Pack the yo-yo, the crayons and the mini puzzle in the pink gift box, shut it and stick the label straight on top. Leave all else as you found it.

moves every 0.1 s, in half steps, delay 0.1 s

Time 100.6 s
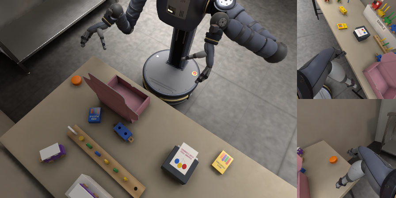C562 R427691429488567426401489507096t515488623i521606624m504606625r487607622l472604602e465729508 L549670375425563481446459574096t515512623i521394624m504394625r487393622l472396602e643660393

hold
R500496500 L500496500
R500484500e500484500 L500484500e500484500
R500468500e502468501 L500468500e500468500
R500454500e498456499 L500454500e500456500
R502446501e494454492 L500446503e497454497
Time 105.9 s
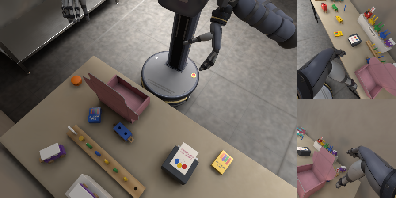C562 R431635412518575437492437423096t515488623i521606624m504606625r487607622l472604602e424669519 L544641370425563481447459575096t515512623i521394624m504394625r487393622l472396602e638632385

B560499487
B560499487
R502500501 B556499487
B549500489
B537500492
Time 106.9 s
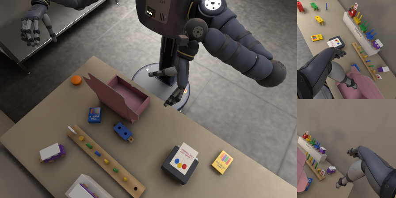C562 R401636384515576436487438423096t515488623i521606624m504606625r487607622l472604602e403669491 L512642334424564486452459577096t515512623i521394624m504394625r487393622l472396602e608632345

L502502494 B500500557
B500500558
B500500550
B500500535
B500500516
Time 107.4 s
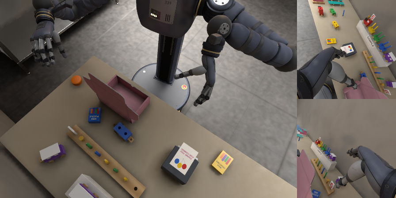C562 R420635361527576440502438422096t515488623i521606624m504606625r487607622l472604602e399669466 L538642333428563472438459567096t515512623i521394624m504394625r487393622l472396602e629632363

R494502500 L494500500
hold
hold
hold
hold
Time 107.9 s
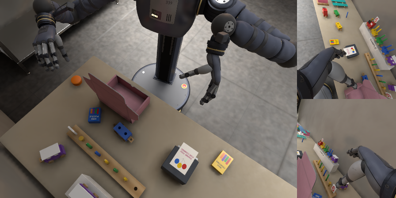C562 R422636358528576441504438422096t515488623i521606624m504606625r487607622l472604602e399669463 L541641334429564470436459565096t515512623i521394624m504394625r487393622l472396602e631632365

hold
hold
R501516498499490507500t500505501i500495501m500495500r500495500l500497502 L516520485498500493500t500496501i500505501m500505500r500505500l500503502
R504534495499480513500 L535540469498500487500
R508546491498474517500i500494501m500495500r500495500l500497502 L548556457499502483500i500506501m500505500r500505500l500503502
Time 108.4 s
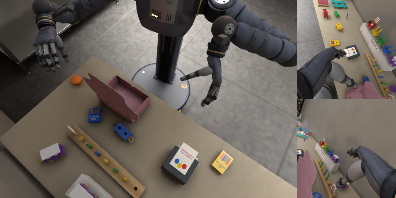C562 R422638358528576442510438422096t515491624i521603625m504604625r488604622l472603603e399669463 L543644332431566469435462565096t515510624i521397625m504396625r488396622l472397603e632632366

R508548491499472520500t500505500i500495500m500495500r500495500l500496502 L553564451497502479500t500495500i500504500m500505500r500505500l500504502
R508552491499472520500m500495500r500495500 L556568448497500476500t500488502i500506501m500503500
R507552492499470520500t500512502i500495501m500497500l500497502 L556568448497500476500t500497500i500501500m500503500l500502501
R507552492499470520500t500501500i500499500m500498500l501500500 L557568449496502478500t500488501i500506501m500504500
R508552491499470520500i500501500l500499500 L557568449496502478500t500503499i500498499m500501500
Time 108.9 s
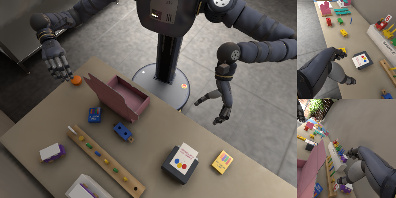C562 R424652356529581449541441430081t515500625i521595626m504597625r488597622l472598606e402672461 L558662319445577469430477567083t515501625i521404626m504402625r488402622l472402605e641633376

R508550491499470520500i500502499 L557568449497500476500
R508552491500470521500 L556568448497500476500
R506552490500472521500 L554568447497500479500i500499500
R508552491499472520500 L556568448497500479500
R508552494499470520500 L555568449496502478500
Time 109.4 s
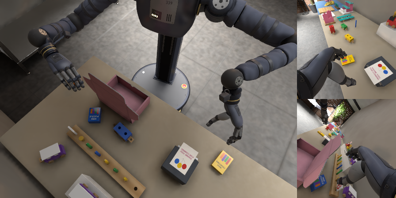C562 R426666354527586456568451446084t515497624i521597625m504597625r488597622l473594607e404674455 L574681305461586468427493568085t515503624i521402625m504403625r488402622l472401605e643634380

R509552492499470520500 L555568449496502478500
R508552491500470521500 L552570450496500478500
R508552491500470521500 L544570453496500480500
R508552491499472520500 L523566462498500487500e480526480
R507552492499472520500 L507556471500500494500e479522479
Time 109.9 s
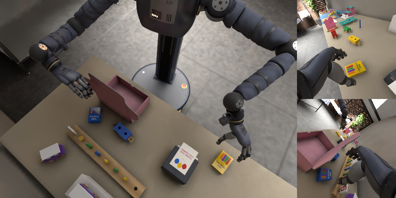C562 R428680352522590462588465469084t515497624i521597625m504597625r488597622l473594607e406674447 L588700292478591466429509570085t515503624i521403625m504403625r488402622l472401605e641640378

R507552492499470520500 L498530485
R508552491499470520500 L498510496
R511556491499472520500
R511562488499474520500
R510562485501480514500
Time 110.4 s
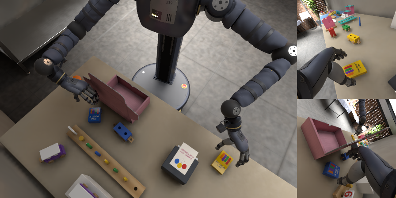C562 R430695350515593465598482495084t515497624i521597625m504597625r488597622l473594607e408674439 L588706289479592466429510570085t515503624i521403625m504403625r488402622l472401605e638643375

R509556484501488508500
R505536491
hold
R500500500
hold
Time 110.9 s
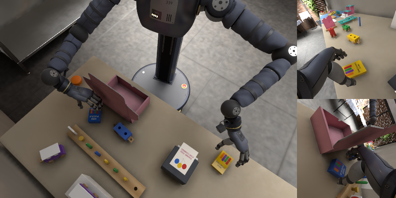C562 R431705347513593466599488503084t515497624i521597625m504597625r488597622l473594607e412675435 L588706289479592466429510570085t515503624i521403625m504403625r488402622l472401605e638643375

R500502497t500505500i500494500m500496500r500496500l500498501 L498504499t500495500i500504500m500504500r500504500l500502501
R501516493t500506500m500495500r500495500 L497516495i500505500m500505500r500505500
R505530488m500495500r500495500 L494532489i500505500m500505500r500505500l500502501
R506540487t500505500i500497500m500498500 L491540486t500495500m500502500r500503500l501504502
R506544484t500501500i500499500m500498500 L492542485t500486501i500507501m500504500
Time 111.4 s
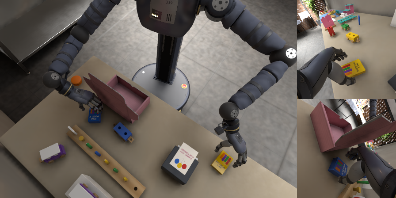C562 R432709345513593466599488502073t515503624i521591625m504592625r488592622l473592608e413676434 L587711287479592466429510570075t515498624i521408625m504408625r488407622l472404606e637645374

R506542484m500499500 L492540485t499500500i500501500m500501500
R505536486 L492536488t500504500i500499500
R504520493 L495520493
hold
R499500502 L500498500t500501500
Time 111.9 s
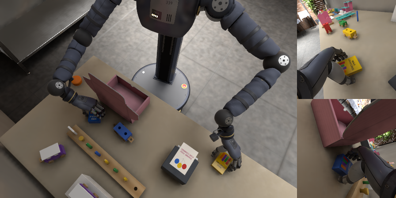C562 R433718342513593466599488502071t515504624i521590625m504591625r488591622l473592608e417677430 L585719284479592466429510570073t515497625i521409626m504409625r488408622l473407608e632650371

R499500502
Rt500505500i500494500m500496500r500496500l500496501 Lt500497500i500503500m500504500r500504500l500502501
Rt500512500i500487500m500488500r500488500l500488501 Lt500489500i500511500m500512500r500512500l500510501
Rt500512500i500487500m500488500r500488500l500487501 Lm500512500r500512500l500510501
Rt500511500i500488500m500488500r500488500l500489500 Lt500490500i500511500m500512500r500512500l500513500
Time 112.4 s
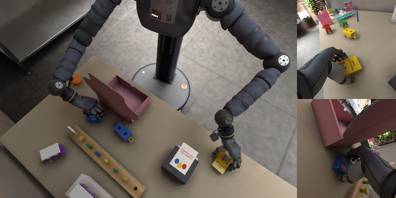C562 R433718342512593466599488502056t515511624i521581625m504583625r488584622l473583610e417677430 L585719284479592466429510570061t515492625i521415626m504416625r488415622l473414609e632650371

Rt500499500i500499500m500499500r500494500l500496500 Lt500496500i500511500m500497500r500511500l500511500
Rt500507500i500498500 Lt500497500i500501500m500500499r500503500l500504500
Rt501515498i500496499m500500499 Lt500489499i500501499m500502499l500499500
Rt501520498i500492499m500497499r499500500 Lt500480498i500503499m500506499
Rt501517498m500496499r500499500 Li500506499l500499500
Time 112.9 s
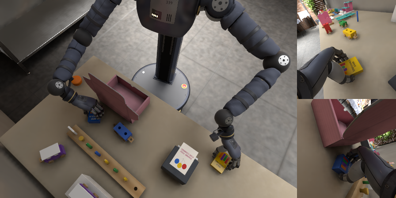C562 R433718342512593466599488502052t516513624i521580625m504581625r487577622l473577610e417677430 L585719284479592466429510570054t516490625i521420625m504420625r487422622l473422609e632650371

Rt500518498i500488499m500493499r500496500l500498500 Lt499481497i500510499m500507499l500501500
Li500511499l500502500
hold
Rt500518497 Li500510499
R500496500 L500496500
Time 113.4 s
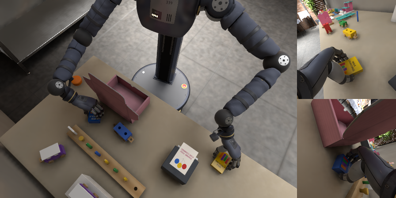C562 R433718342513593466599488502051t516513625i521579626m504580625r487576622l473575610e417677430 L585719284479592466429510570052t516488624i521420625m504421625r487421622l472422609e632650371

R499472502 L500474500
R492444506 L500446500
R473432525500502500500 L500424506
R452440546500506500500 L499412510
R435456563500508500500 L499406513
